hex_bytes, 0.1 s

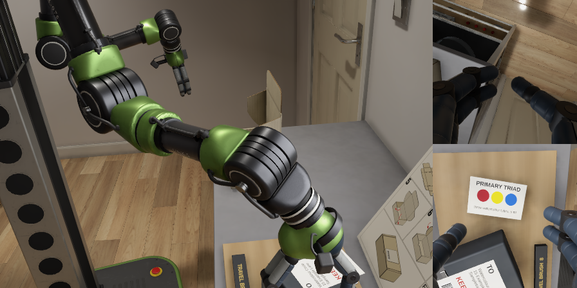R 92 502 412, -6 97 -24, -99 -8 -9, 85, tips 0 -52 146, 12 50 147, -12 50 147. L -154 492 1327, 16 98 -14, -23 17 96, 14, tips 0 16 146, 12 -15 147, -12 -16 147. Base. Camera 1423, -4 47 88, 100 9 0

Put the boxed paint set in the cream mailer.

8467DF80C81877F8C3532800800800800800800800800800800800800800800800E39800800800800800800800800800800800800
